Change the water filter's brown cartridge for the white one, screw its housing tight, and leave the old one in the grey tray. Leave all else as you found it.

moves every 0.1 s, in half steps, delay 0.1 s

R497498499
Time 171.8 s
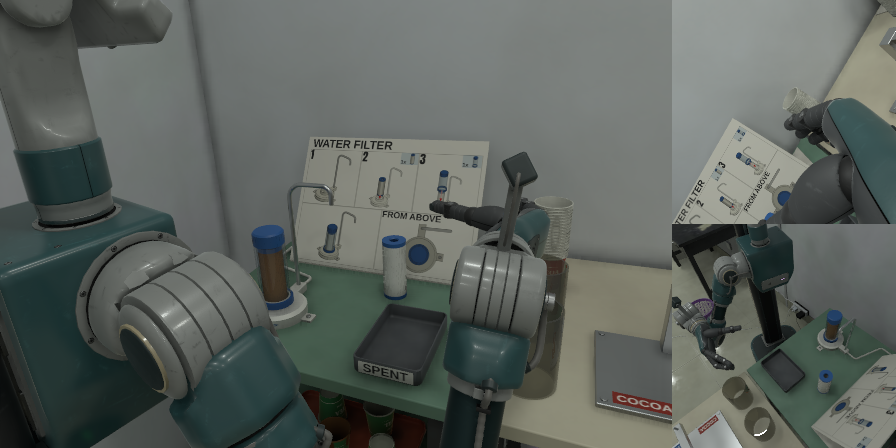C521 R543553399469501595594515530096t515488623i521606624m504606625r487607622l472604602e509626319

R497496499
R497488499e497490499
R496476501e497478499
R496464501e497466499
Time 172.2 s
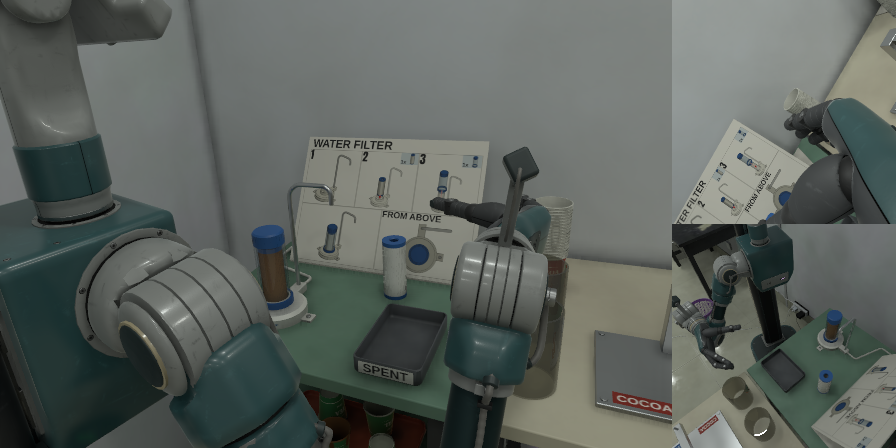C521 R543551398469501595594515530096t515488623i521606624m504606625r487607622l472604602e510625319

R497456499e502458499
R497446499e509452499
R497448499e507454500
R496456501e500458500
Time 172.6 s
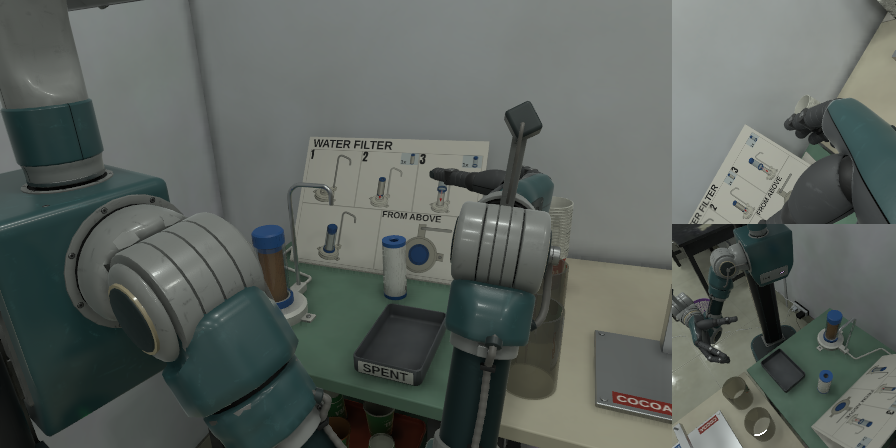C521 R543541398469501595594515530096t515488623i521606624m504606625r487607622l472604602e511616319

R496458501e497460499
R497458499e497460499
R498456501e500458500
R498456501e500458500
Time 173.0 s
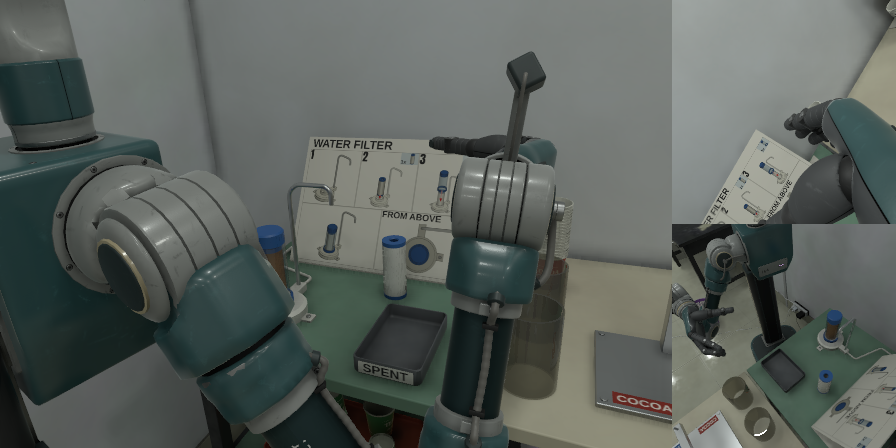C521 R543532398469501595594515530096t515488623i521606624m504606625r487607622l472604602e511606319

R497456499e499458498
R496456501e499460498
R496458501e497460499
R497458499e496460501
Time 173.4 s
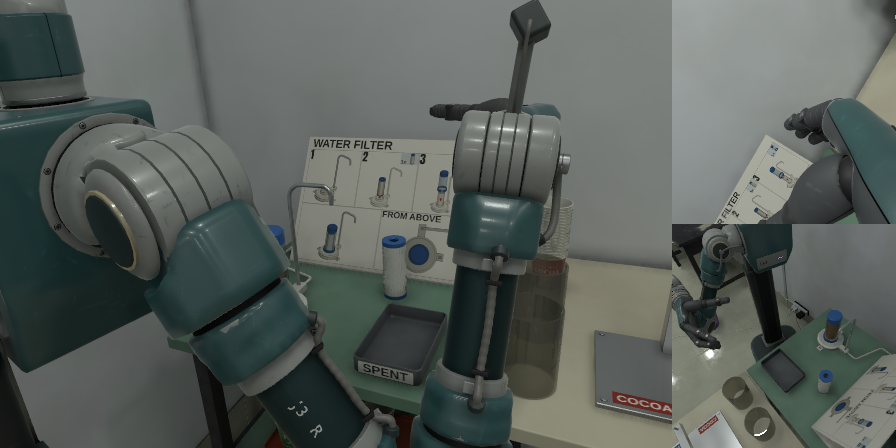C521 R543523399469501595594515530096t515488623i521606624m504606625r487607622l472604602e512597319

R497458499e496460501
R496458501e497460499
R496458501e497460499
R497458499e497460499
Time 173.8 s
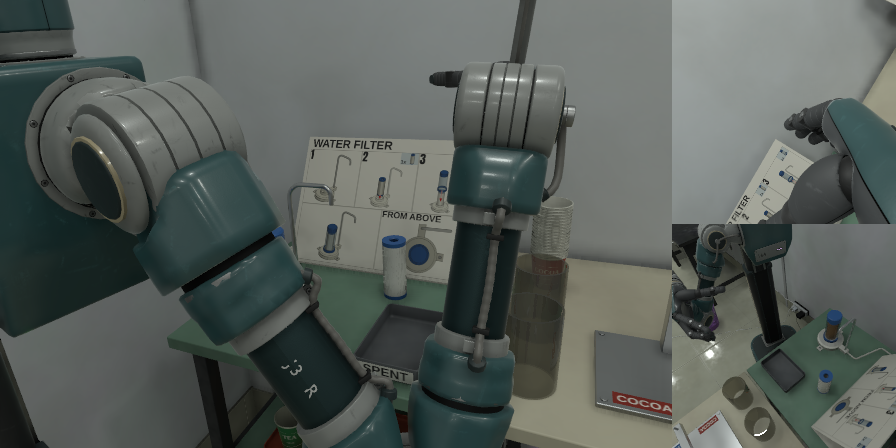C521 R543513399469501595594515530096t515488623i521606624m504606625r487607622l472604602e511586319

R497462499e494462499
R497470499e486468497
R496480501e487480499
hold
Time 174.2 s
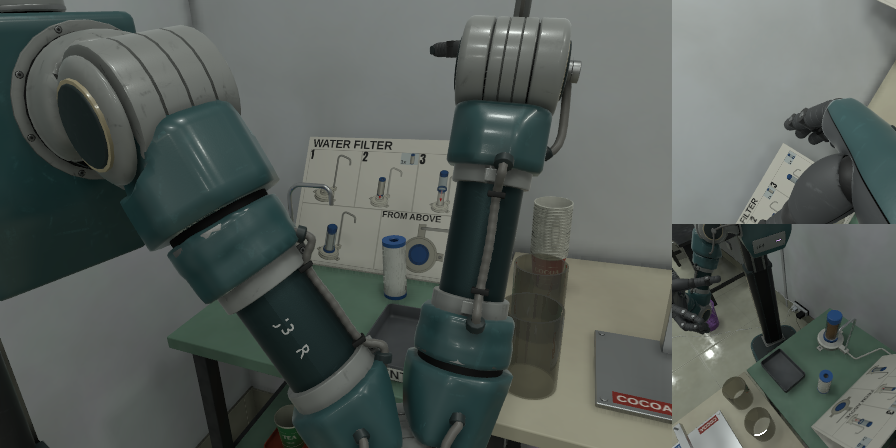C521 R543506399469501595594515530096t515488623i521606624m504606625r487607622l472604602e509579319

hold
R497498499
hold
hold
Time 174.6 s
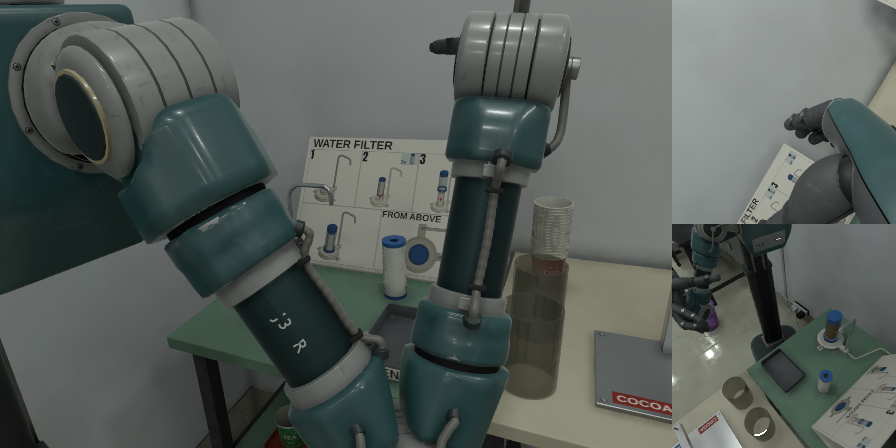C521 R543506399469501595594515530096t515488623i521606624m504606625r487607622l472604602e509579319

hold
Rr500497501
Ri501500500m501500500r500476499l501488505
Ri502500500m502500500r501442481l504457504
Ri502500500r502442455l507438480
Rr502465452l505452456
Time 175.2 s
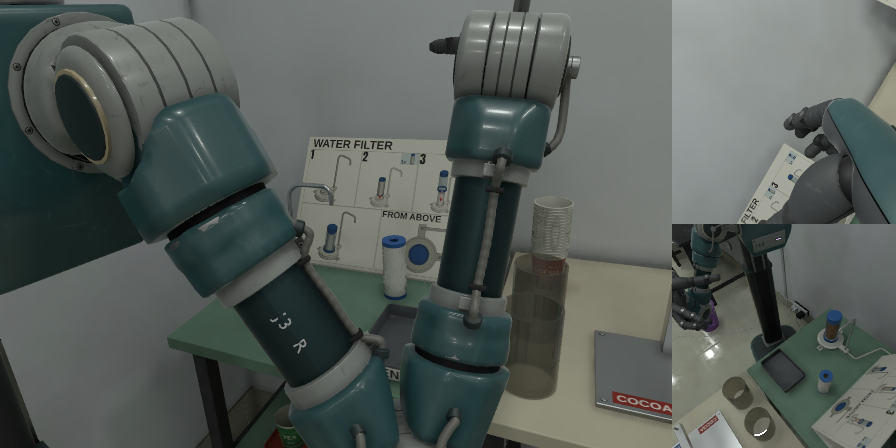C521 R543506399469501595594515530096t515488623i523605624m505606625r488560611l474572608e509579319

Rr501491470l502481458
Rr501499490l500499480
hold
R492502503497498499500t500504501i500493501m500496500r500501495l501501496
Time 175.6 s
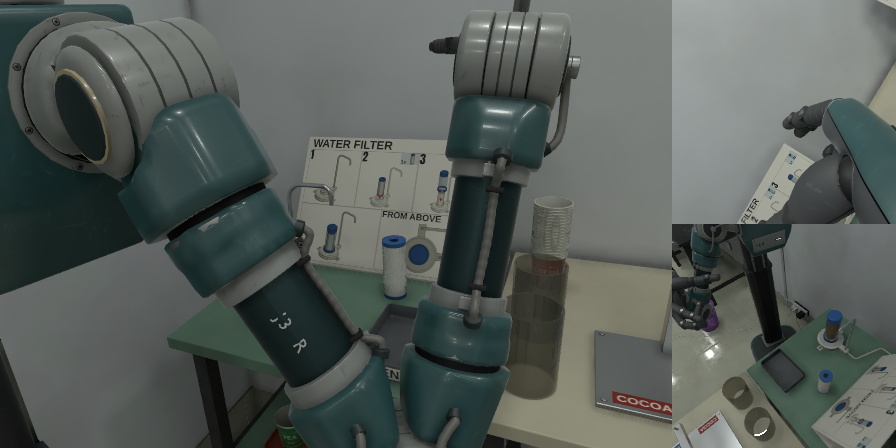C521 R543506399469501595594515530096t515488623i523606624m506606625r490540571l478538563e509579319

R477512516488490496500t500509501i500492501m500491500
R456526532477480491500t500508501i500493500m500488500
R434542549467470486500t500506500i501495500m500495500
R417552563457464483500t500503500i501498500
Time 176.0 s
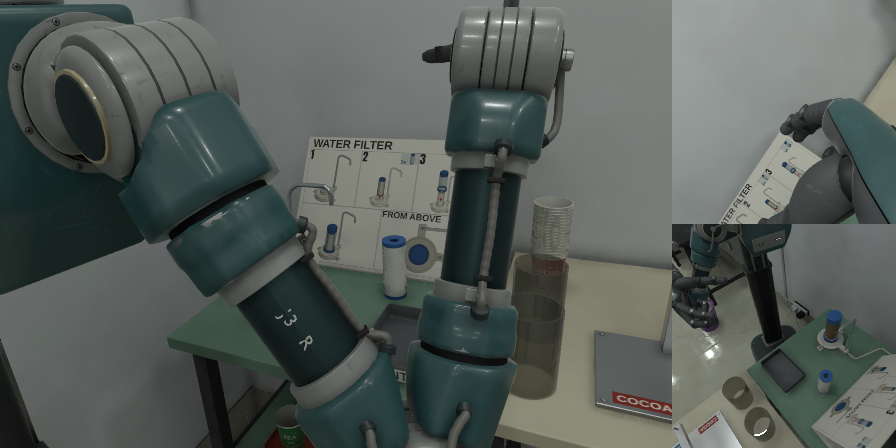C521 R536511403460513591591515538085t515496624i523596625m506596625r490540566l479539559e514575316

R408556572454460478500t500514501i500493501m500494500r500500499l500500499
R407558573455458473500t500502500i500498500m500497500r500499500l500499500e578438519
R408560572457458471500r500500501l500500501e576440548
R408560572460458469500e567448578
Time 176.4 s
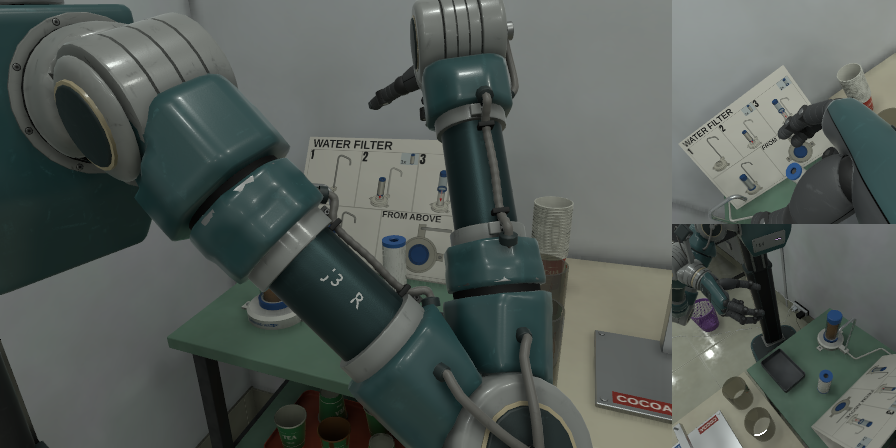C521 R516526417442549565580516558074t515504625i524592626m506592625r490540566l479539559e530562321

R404560572462458465500i500501500e553460611
R400560573463458460500r500500499e534472639
R396562575466458458500r500500499
R395562573468458456500
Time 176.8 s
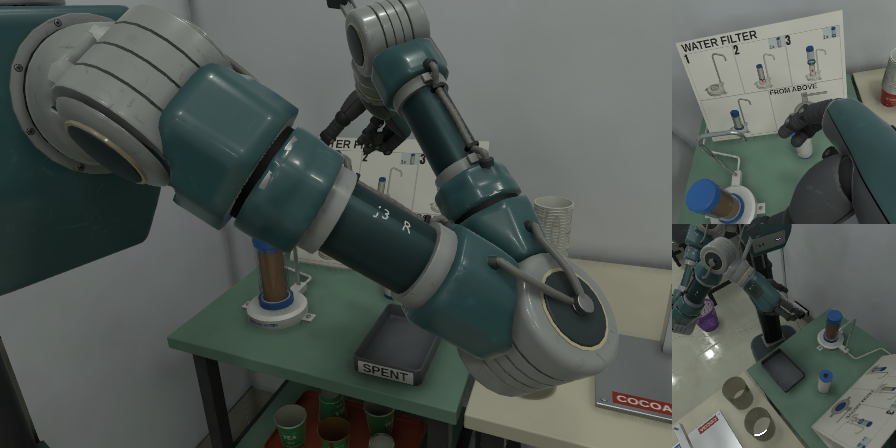C521 R497540431445578529563516576078t515500624i524593625m506593625r490540566l478539560e537555349

R396564571471458454500
R396564571476458454500e478456638
R396564568480460453500e468450628
R406560561486462454500e453460616
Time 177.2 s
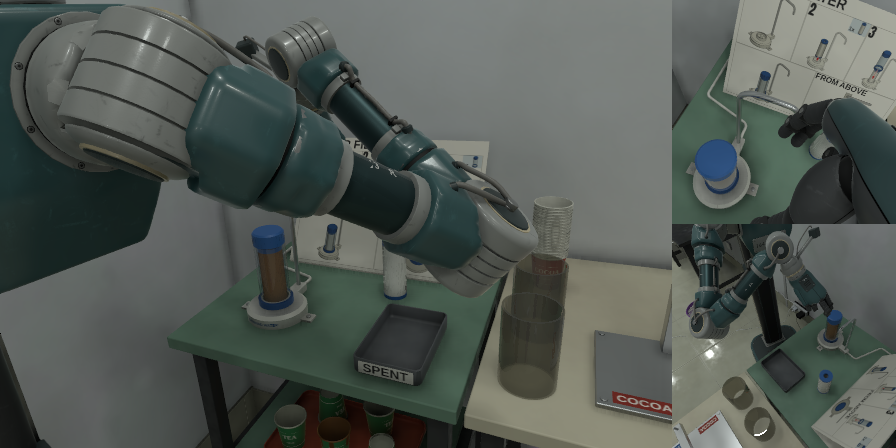C521 R476556445471596497542515590078t515500624i524593625m506593625r490540566l478539560e531547380

R425546546491470465500e459466586
R448530530494480477500e476462557
R473514513499490488500e490474528
hold
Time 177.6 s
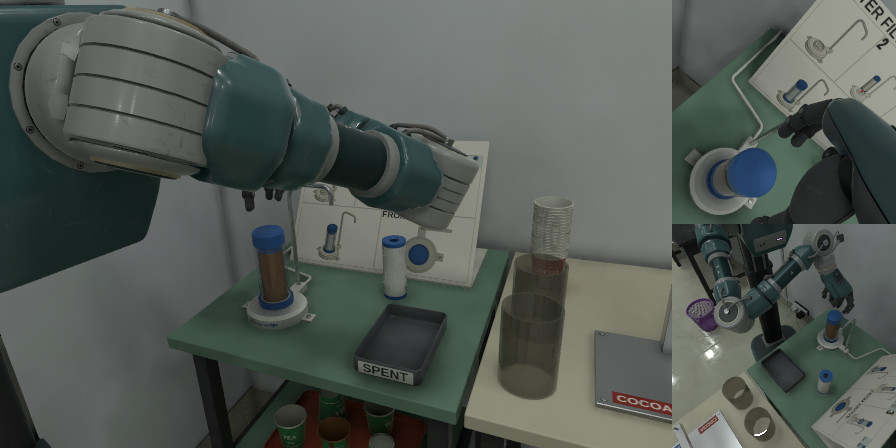C521 R463565454496599487527514595078t515500624i524593625m506593625r490540566l478539560e524540395

R499500498
hold
hold
hold
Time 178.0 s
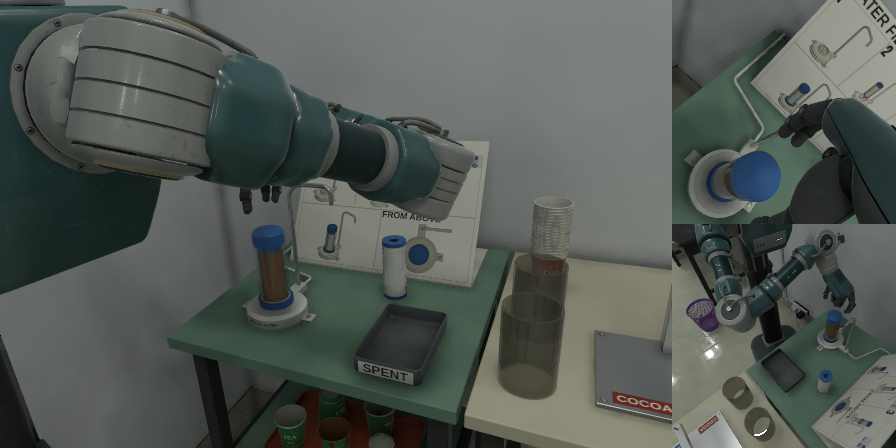C521 R463565454497599487527513596078t515500624i524593625m506593625r490540566l478539560e525540394

R496498501
R493498500
hold
R497500499
hold
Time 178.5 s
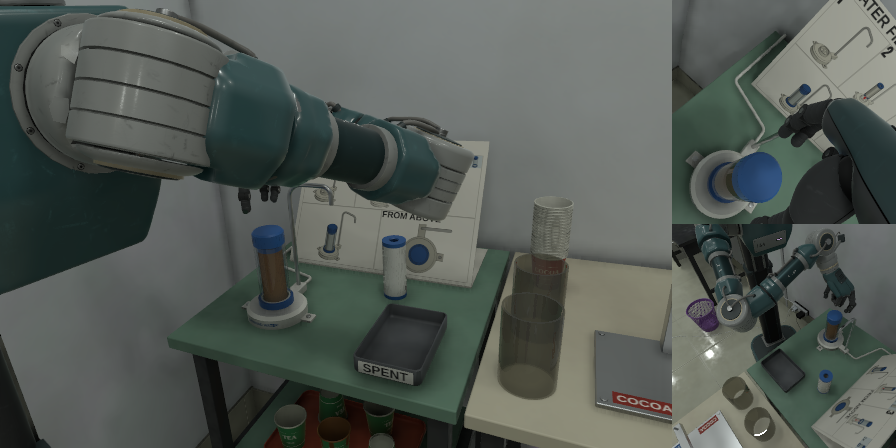C521 R463565454497599488527513596078t515500624i524593625m506593625r490540566l478539560e524540395

Rt500501500m501500500
R498504501500512500500t500506500i500495500m501495500e501488504
R500510500498532501500m500495500e502472513
R503518501498558501500i500495500m500496500e496454527
R504526502498582501500t500511500i500495500m500495499r500500499l500500499e488432542
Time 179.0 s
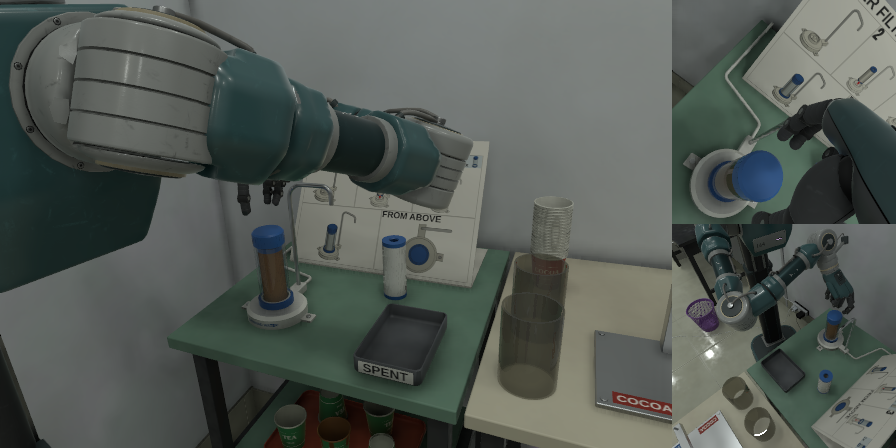C521 R463566454494599488542514590069t515505624i524589625m506589625r490540566l478539560e524537396

R504532502499598498500t500501500i500499500m500499500r501500500e474428551
R504538502499604498500t500498500r500500501e461436553
R503540501500602500500r500500501l501500500e459440547
R502538499500600500500e458468538
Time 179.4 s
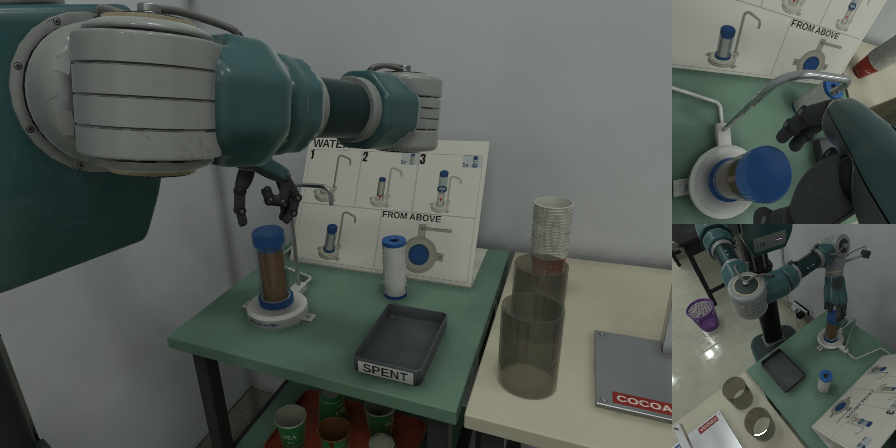C521 R464575455487599496594514530065t515507624i524587625m506587625r490540566l479539559e517521408

R501532497500586500500e464508525
R499526498500564500500
R499516498500538500500
R498506497500516500500
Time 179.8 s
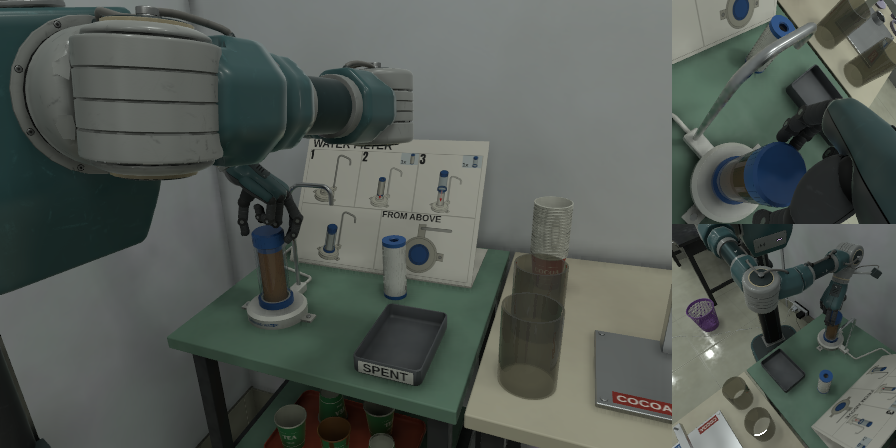C521 R465581455487599503597514482066t515507624i524587625m506587625r490540566l479539559e511524411

hold
hold
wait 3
R502500499
hold
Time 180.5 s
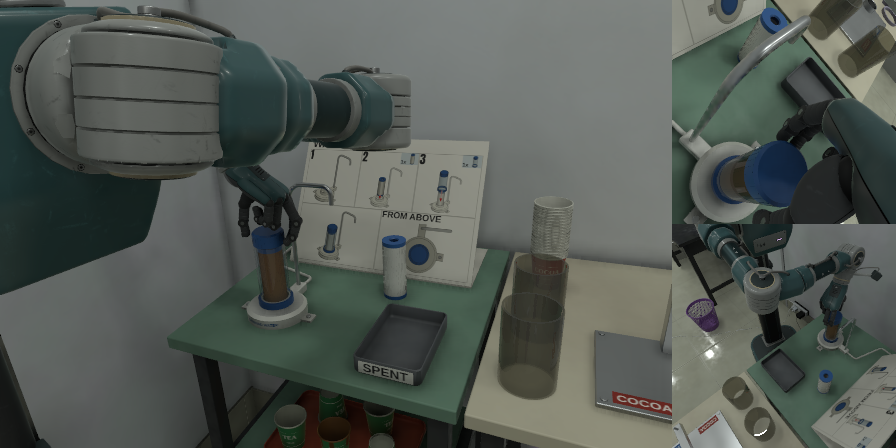C521 R465581455487599503597514480066t515507624i524587625m506587625r490540566l479539559e511524411

hold
hold
Rt500504500i500497500m500497500
Rt500505500i500495500m500495500
Rt500505500i500495500m500495500
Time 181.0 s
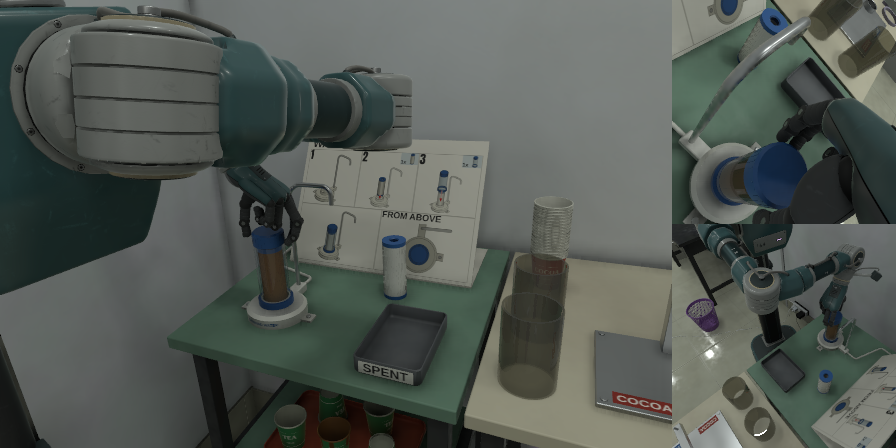C521 R465581455487599503597514480062t515508624i524585625m506586625r490540566l479539559e511524411

Rt500505500i500495500m500495500
Rt500504500i500495500m500495500
Rt500499500i500499500m500499500
Rt501517498i499492499m500492498r500500498l500500499
Rt502535492i498484497m500484495r500500497l500500497
R497500499500498500500t504546485i498478495m499478493r500500497
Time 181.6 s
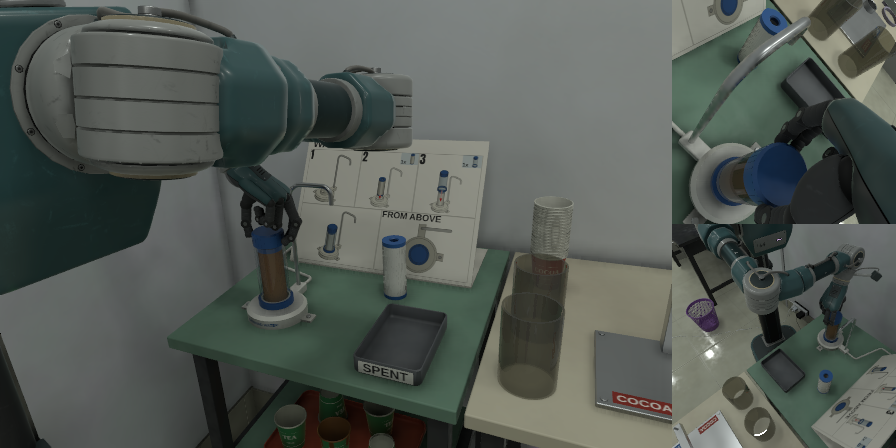C521 R465581455487599503597514480053t515513624i524580625m506580625r490540565l479540559e511524411

R499498498500488500500t504544486r500500497l501500498
R499498498500474500500t504545485i498476495m500477493r500500497l501501498
R500498500500452500500r500500497l500500498
R499498506500430500500t499545484r500500497l500500498e523450492
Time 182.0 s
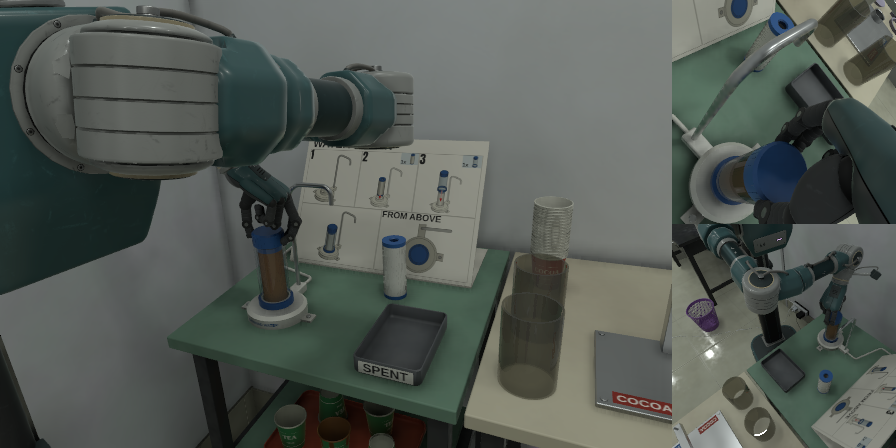C521 R465581455486599501599514494050t520514624i523580625m505579625r490540562l479540555e513522410

R498498508502406499500e538428484
R497498507502388499500t496545484r500501497l500501498
R496498505500380500500
R496498505500380500500
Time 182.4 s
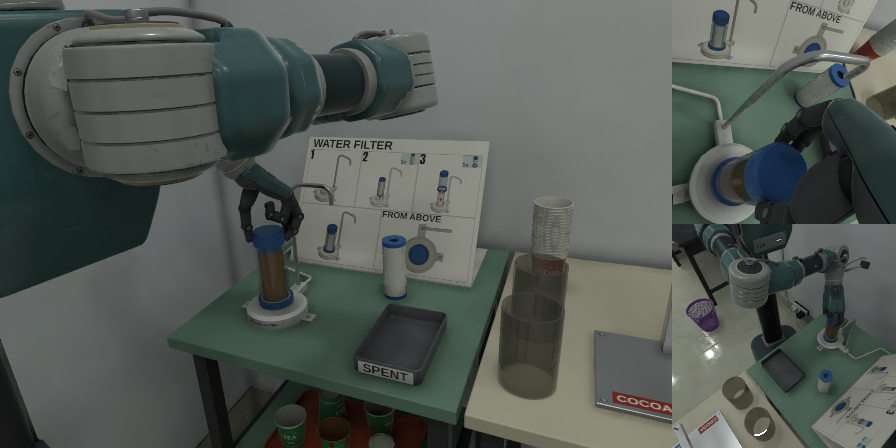C521 R465581455489599491579514560050t514514624i524578625m506579625r490540558l479541553e522511405

R495498503503380501500t504546484r499501499l500501498
R494498502503382501500e549478448
R494498502500390500500
R494498502500398500500t506546484i497478495r500501499
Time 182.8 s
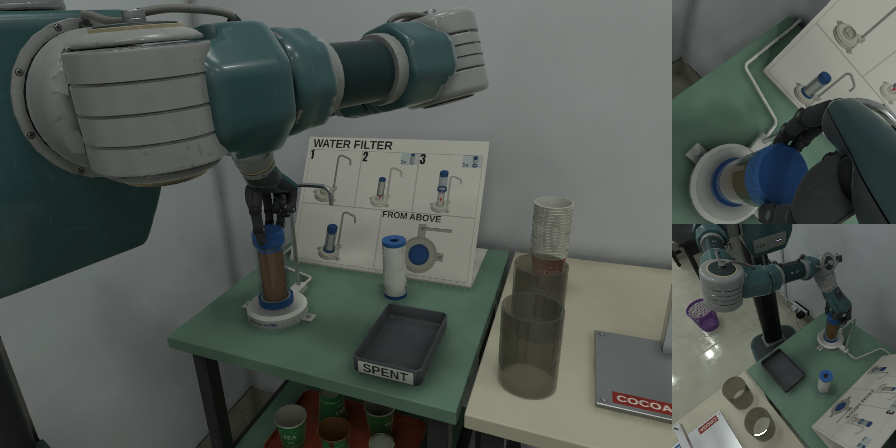C521 R464581456500599486504514599050t513514624i525578625m506579625r490541557l478542551e532506396

R496498501501406502500
R496498501501416502500
R496498501501422502500
R496498501501424502500
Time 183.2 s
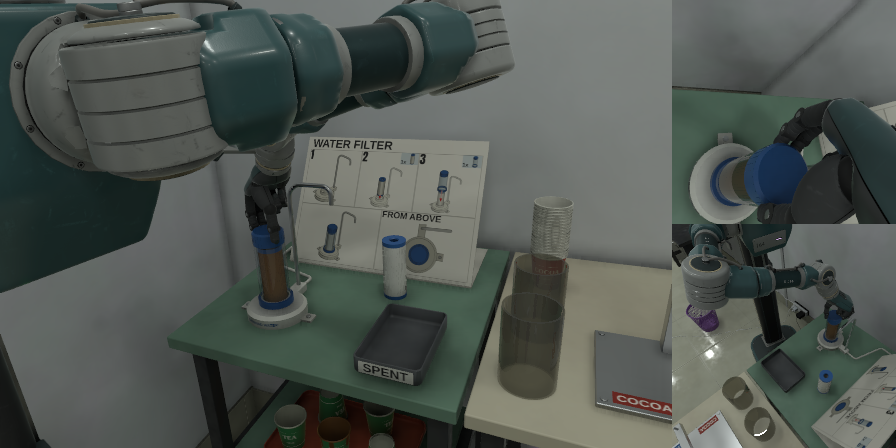C521 R464581455509599489441514580050t514513624i524578625m506579625r490542556l478542551e534504393

R494500499500424500500
R494500499500424500500e497574502
R494500499500416500500e489612502
R495500496500402500500e470598520
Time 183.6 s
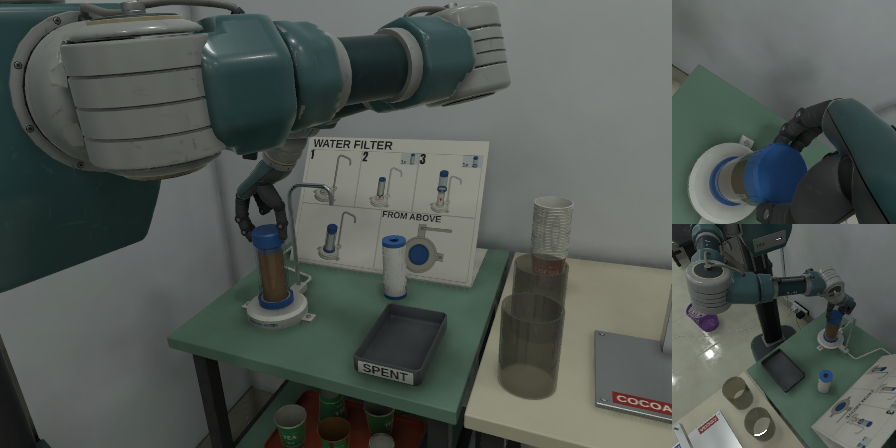C521 R464581455513599496407514535050t515513624i524578625m506579625r490542556l478542551e533517393

R495500496498390501500t505546484m499478494r500501499
R495500496497384499500
R497500495499380498500
R498500494499380498500e442490554
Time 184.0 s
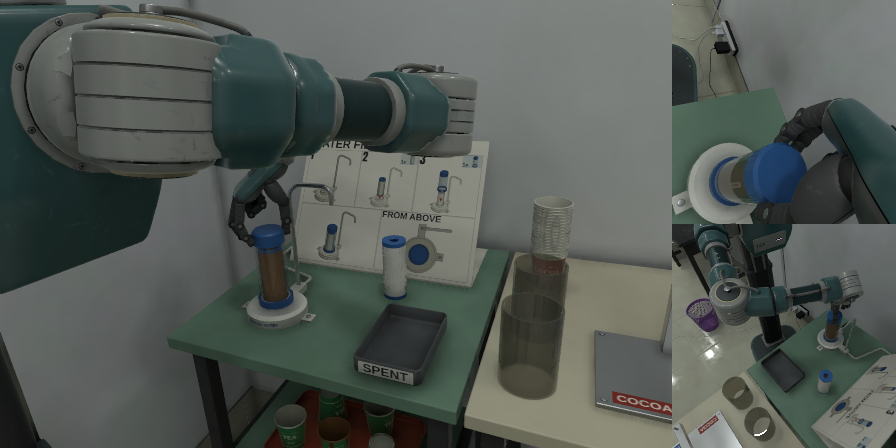C521 R464581455513599505407514466050t516513624i524578625m506579625r490543556l478542551e526524400

R498500494499380498500
R499500496499380498500e445480544
R499500496499380498500
R501500497499380498500
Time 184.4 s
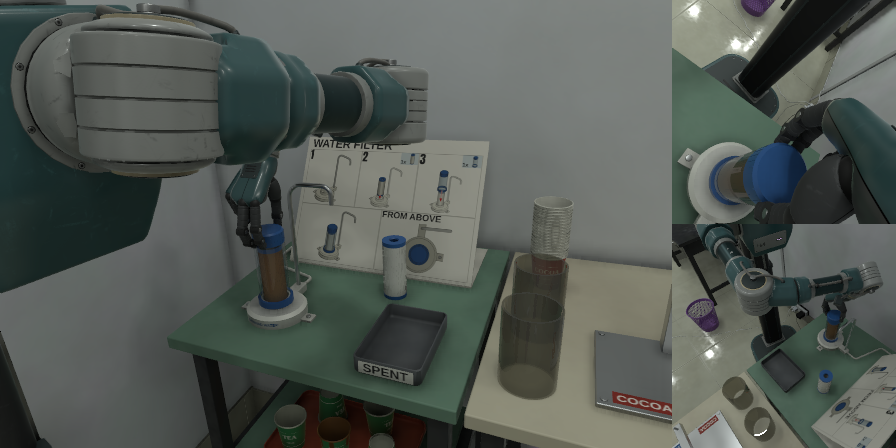C521 R464580455503599514469514406050t517513624i524578625m505578625r490543556l478542551e515521410

R501500497501390497500e470474523
R501500497501412497500
R501500497499442498500
R499500498499472498500t501546484
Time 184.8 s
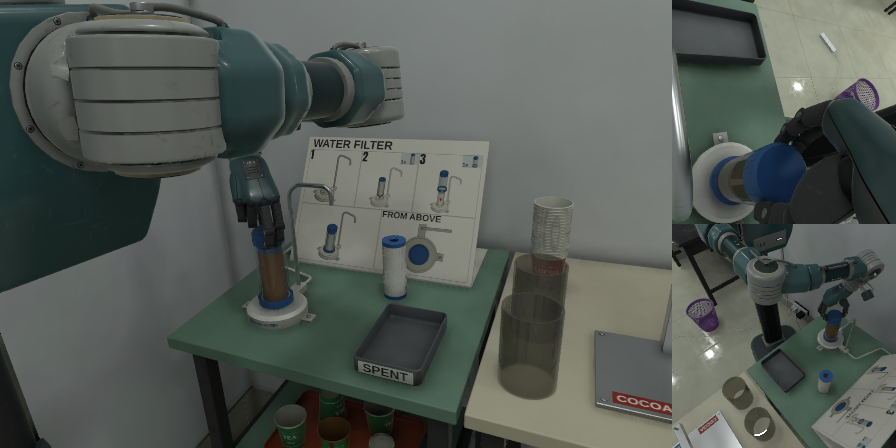C521 R465580455493599512549514414050t517513624i524578625m505578625r490543556l478542551e508516415

hold
hold
R498500497500504500500t501538489i498482496m501483495
R498500497500508500500t500515498i499493499m500493499
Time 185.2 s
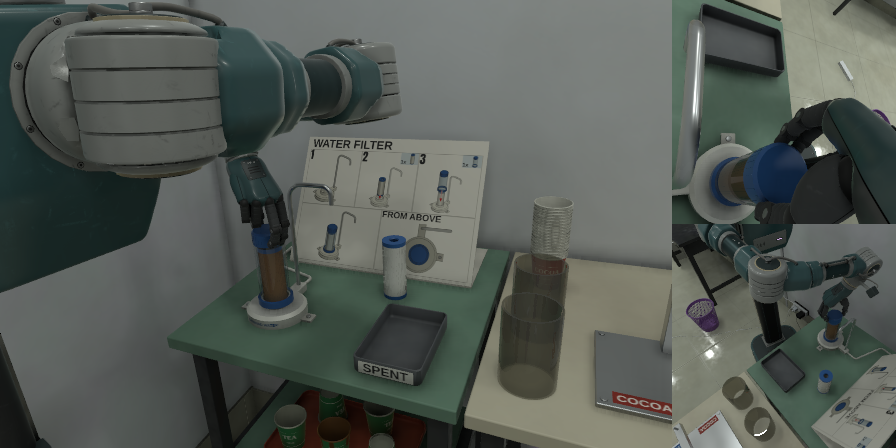C521 R465580455493599511555513417050t516513624i524578625m505578625r490543556l478542551e508516415

R498500497500512500500t501500500i500501500m499500500
R498500497500520500500t501499500i500501500m499501500
R495500496500542500500t501499500i500502500m500502500
R496500498503566501500t500499500i500502500m500502500e512514492
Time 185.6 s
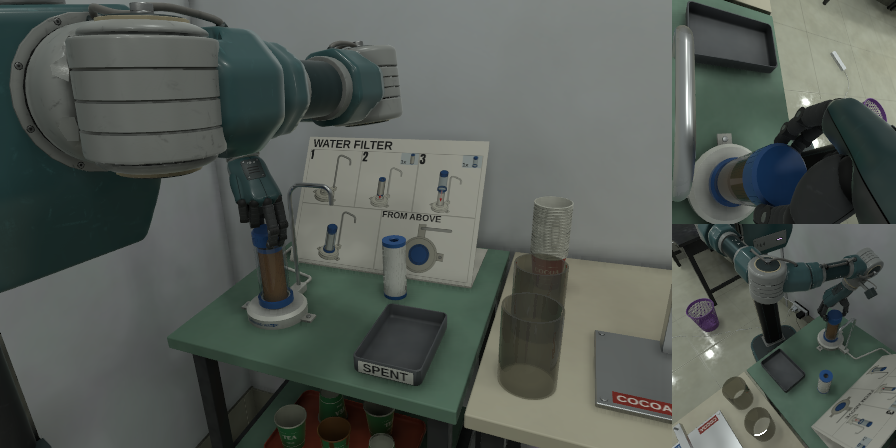C521 R465580455494599511543513411055t516510624i524580625m505580625r490543556l478542551e508517414

R497500499503592501500t501496500i500505500m500505500r500499501l500500501
R496500498500610500500t500492499i500509500m501509500r500498504l500499504e532522476
R494500499498616501500t499496500i499506500m501506500r500497505l501497504
R496498501500618500500t499500500i499502500m501502500r500499506l500499504e547518463
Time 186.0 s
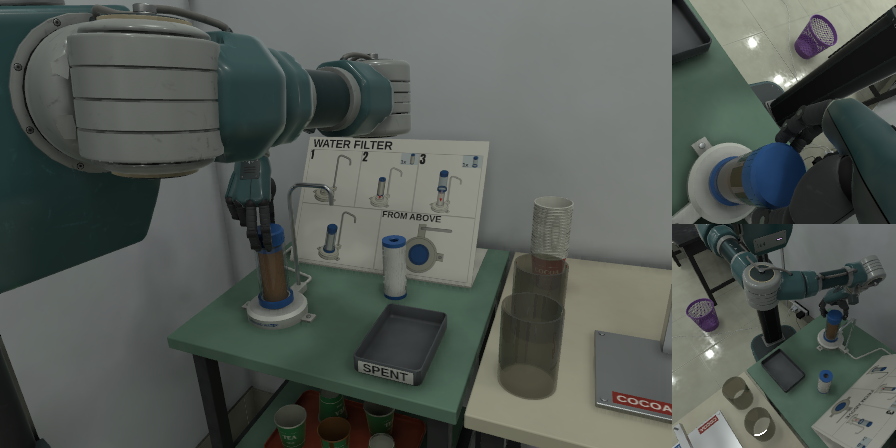C521 R464581455504599513474514404068t516504624i524588625m506587625r490541558l478541553e514522410

R496500501501618502500i500498500l500500502
R497498502501618502500m500499500r500500502l500500502e557512449
R498500504501618502500t500501500i500499500r500500502
R498498504501618502500r500500502l500500502e556496443
